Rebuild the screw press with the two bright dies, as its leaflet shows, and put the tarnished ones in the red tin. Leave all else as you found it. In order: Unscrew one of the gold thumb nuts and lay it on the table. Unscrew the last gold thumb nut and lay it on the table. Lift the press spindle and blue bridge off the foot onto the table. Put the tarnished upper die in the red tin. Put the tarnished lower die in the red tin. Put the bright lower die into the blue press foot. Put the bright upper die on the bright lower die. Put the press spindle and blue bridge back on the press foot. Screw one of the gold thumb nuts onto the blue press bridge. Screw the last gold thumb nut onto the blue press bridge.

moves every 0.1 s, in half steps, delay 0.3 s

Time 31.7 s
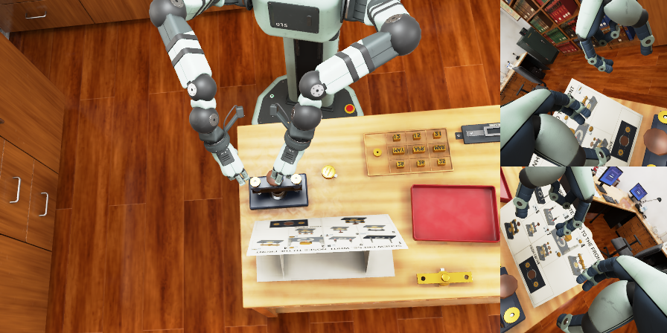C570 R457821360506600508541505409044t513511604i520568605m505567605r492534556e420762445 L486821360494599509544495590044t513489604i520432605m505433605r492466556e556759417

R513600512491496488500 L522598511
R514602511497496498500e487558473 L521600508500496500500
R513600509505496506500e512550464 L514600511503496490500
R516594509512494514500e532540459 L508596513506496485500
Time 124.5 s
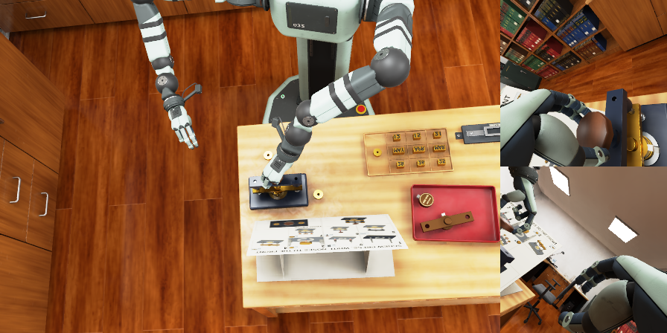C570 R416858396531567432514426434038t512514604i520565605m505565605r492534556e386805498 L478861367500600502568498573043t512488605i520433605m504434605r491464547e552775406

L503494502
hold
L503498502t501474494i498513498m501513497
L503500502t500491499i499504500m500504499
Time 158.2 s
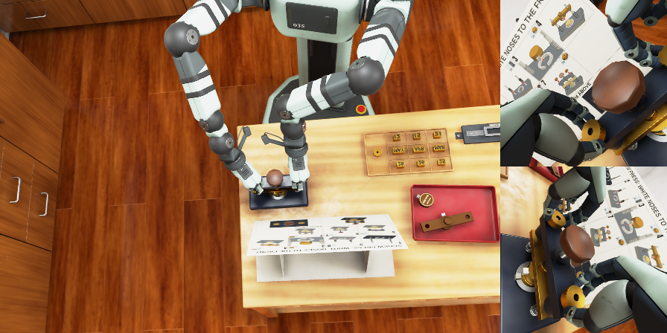C570 R462872366500600500563500422021t511522604i521556605m505555605r492536547e425780437 L493873368500600500490500599022t513479604i520444605m505445605r491464547e539784406

R502498501499572502500t507516496i498492498m499492497 L502496501500572500500t500482495i499510498m500507498
R502498501500556500500t507513497i499494498m500494498 L502496501500556500500t499480494i499512497m500508497
R502498501500538500500t506510498i499495499m500496499 L502496501499538502500i498513496
R502498501499520502500t506509498i499496499 L500496503499520502500t498482494i498512496
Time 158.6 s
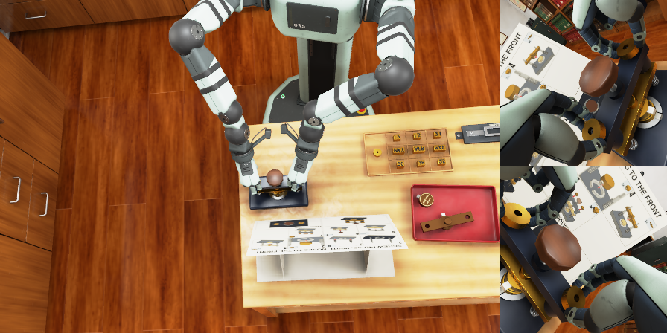C570 R462872366500600500513500401021t510522604i520555606m505555605r492536547e429777437 L493873368500600500543500590022t515478604i520443606m505445605r491463547e555781403

Rt507508498m500497499 Lt497484495i499510497m500506498
R502498501500502500500i499497499 Lt496485496i499509497m501505498
Ri499496499 Lt496486496i499510497
Rt507514497i499494498m500495498r500500501 Lt496487496
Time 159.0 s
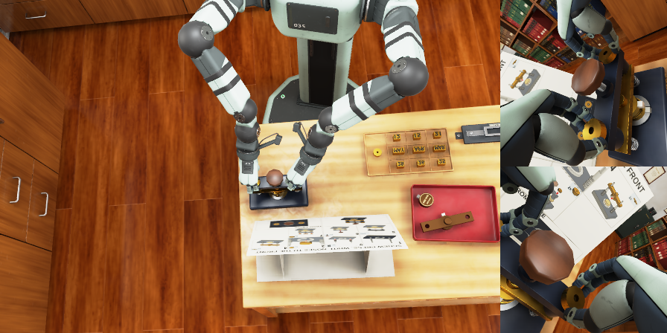C570 R462872366500600500489499401022t510521604i520556606m505555605r492536547e435776434 L493873368499600499564501577021t516478604i519444606m505446605r491463547e563781402

Rt507520494i498491497m500492497 Lt496487496i499509497m500504498
Rt508522493i498490497m500491496
L499496504t496484495i499510497m500506497
Rr500500499 Lt497481494i499512497m500508497
Lt498480494
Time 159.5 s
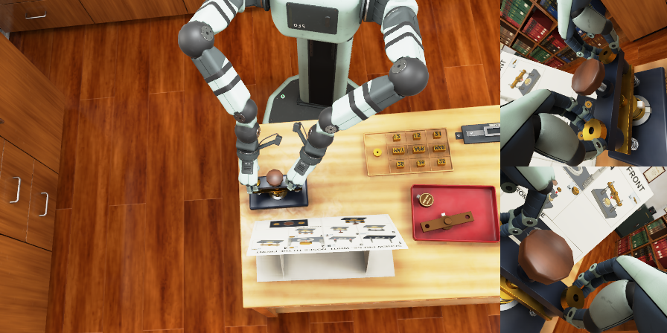C570 R462872366500600500489500401021t511521604i520555605m505554605r492536547e435776434 L493873368499600500563501577022t515479604i520444605m505445605r491463547e563781402

Rt508520494m499493497
Rt508517495i499492498 Li499512496
R504496501t504509498i499496499m500497499 L500494503t499490497i499506498m500504498
R504494501t500501500i500499500m501500500 L500492503t500501500i499500500m500501500
R504492501t500499500i500501500m501501500 L500490503i500499500m500499500
R503492502 L500490503
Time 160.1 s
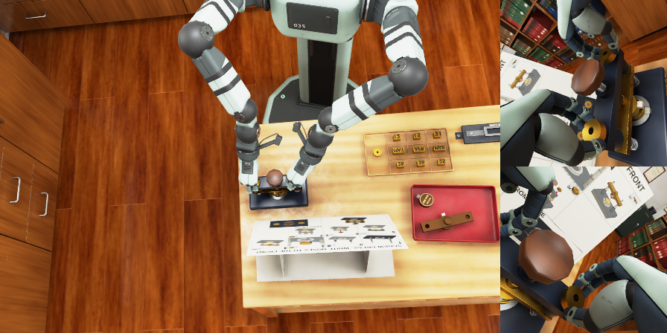C570 R462872366500600500489500401021t511521604i520555605m504554605r492536547e435776434 L493873368500600500563501577021t514478604i520444606m505445605r491463547e563781402

R503492502t501500500i500501500m500501500 L502494504t500500499i500499500m500499500
Rt501500500i500502500 L502496504501500498500i500499500m500499500
Rt501496500i500505500m500505500r500500501 Lt500504500i500495500m500495500
Rt502492500i500508500m500510500r500499504 Lt500508500i500492499m500489499r500501504
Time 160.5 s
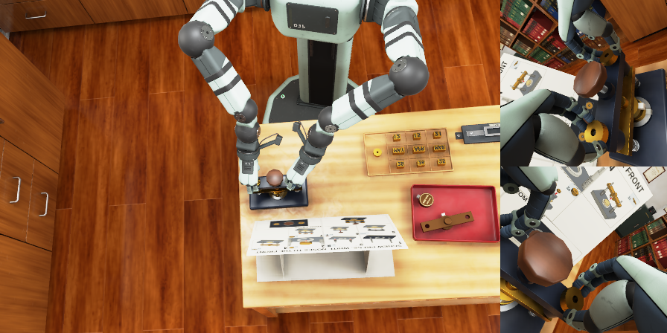C570 R462872366500600500489500401025t510519604i520557605m505556605r492536547e435776434 L493872368499600500564501577025t513481605i520443606m505444606r491463547e563780403

Rt503490500i500509500m500511500r500499505 L502500501t500508500i500491499m500488499
Rt502495500m500507500r500499505 Li500494500m500493500r500501504
Rr500499505 Lt499503500m500498500r500501504
R498498503 L500502500r500501504
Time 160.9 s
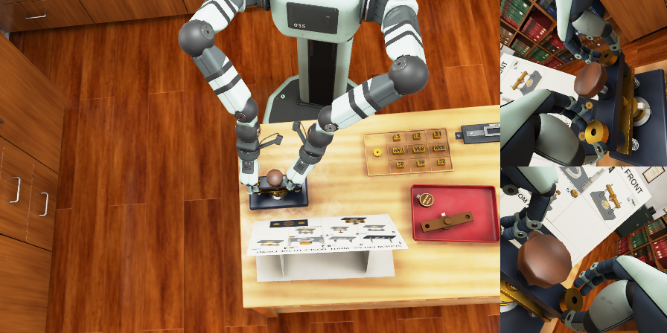C570 R462871366500600500489500401033t511516604i520561605m505561605r492535548e435775434 L493872368500600500564500577033t513484604i520438605m505439605r491464547e563779403

Lr500501504
Rr500500501
hold
hold
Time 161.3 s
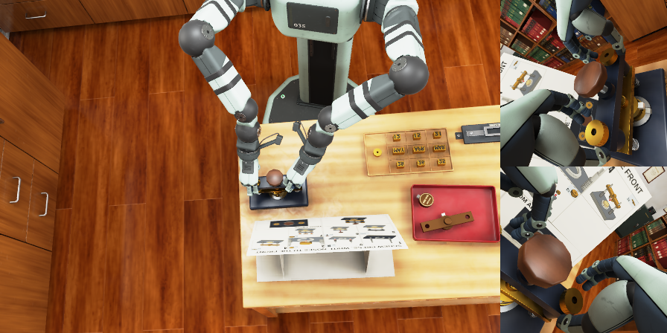C570 R462871366500600500489500401045t513510604i520567605m505568605r492534554e435775434 L493872368500600500564500577045t513489604i520432605m505432605r491465553e563780403

R500480503t500497500i500503500m500503500 L502480504499500502500t500503500i500497500m500497500
R498460503497500498500t500494500i500507500m500507500 L503466502498500506500t500507500i500493500m500493500
R491454513489496492500t500491500i500510500m500510500 L505468504494502515500t500510500i500490500m500490500
R482458524481494486500t500489500i500511500m500511500 L509478504491502526500t500511500i500489500m500489500
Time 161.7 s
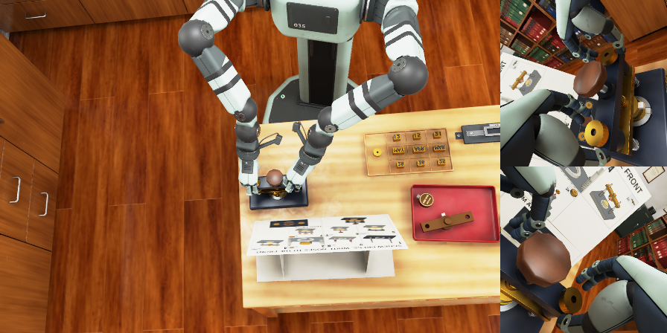C570 R462871366500600500489500401045t513511604i520567605m505568605r492534555e435775434 L493872368500600500564500577045t512490604i520432605m505432605r491466555e563780403

R471464533476494482500t500488500i500511500m500511500e412500555 L515480503489502532500t500511500i500489500m500489500
R463470537471492481500t500488499i500508500m500511500e403514565 L522482501489502534500t500511499i500491499m500489500
R458478541470490483500t500491499i500508499m500509500e404526573 L528486499489502534500t500508499i500493499m500492500
R455482541472490484500 L538486498488502533500m500495500
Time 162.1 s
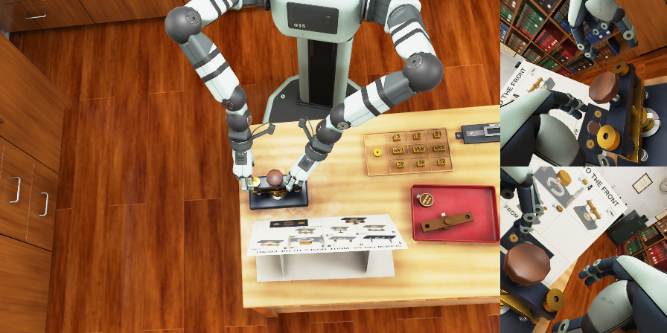C570 R459861369508599489491490401067t513500605i520579606m505579605r492534555e428770441 L494866368485599495563513576068t512501604i520420606m505420605r491466555e571779404

R452488542471488486500 L553484499485500534500
R448492544468488489500 L570484497482500531500
R440496545469486495500 L588488495481500526500
R435500544468486499500 L599488494480500517500
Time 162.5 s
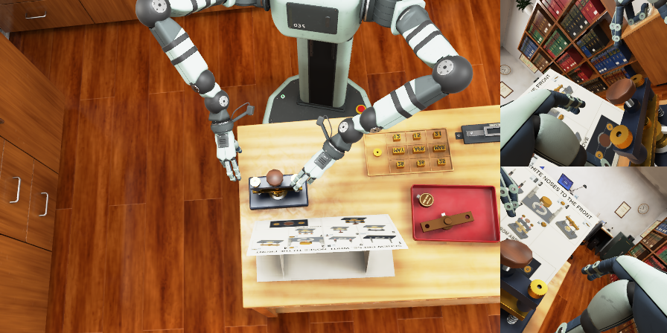C570 R449856377521593469495469405081t513490603i520588605m505589605r492534555e406775458 L501862367461591487558536573081t512510603i520412605m505411605r491466555e590787405

R432506542468486503500 L603492492478500509500
R432508539468486506500 L602494490479498505500
R430508538468486506500 L602496490480496503500
R433506537471488506500 L602496493482496501500
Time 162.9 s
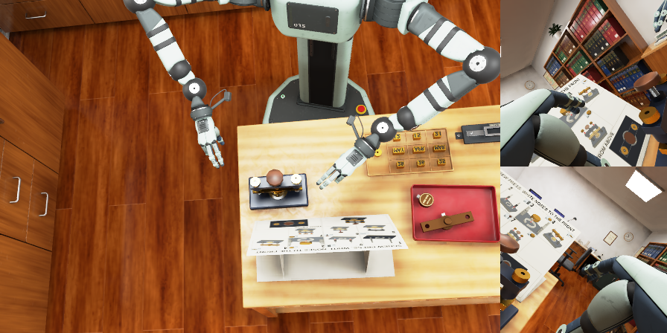C570 R435856386528582451503448415081t513489603i520588605m505590605r492534555e390790479 L520859366447580474550555567081t512510603i520411604m505410605r491466555e611797416

R447504535478492503500 L599496494482498504500
R461500529482494501500 L595498493482500507500
R481498516 L579498494487500508500
R495498506 L558500496490500507500
